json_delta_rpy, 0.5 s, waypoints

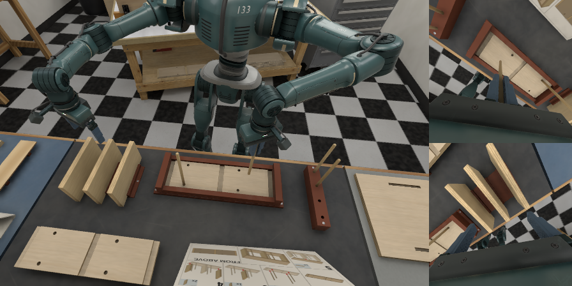R 567 -331 245, -1 -2 -100, -20 -98 2, 110. L 459 212 238, -1 1 -100, 61 -79 -1, 9. Base. Camera 876 208 803, -57 -18 -80, -31 95 1

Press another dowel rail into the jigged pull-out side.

{"right": {"position": {"x": -0.1, "y": -0.1, "z": -0.1}}, "left": {"position": {"x": 0.3, "y": -205.4, "z": -13.2}, "rotation": {"roll": -0.2, "pitch": -0.1, "yaw": -0.1}, "grip": 0.00}, "base": {"forward": -0.1, "left": -0.1, "turn_left": 0.0}}
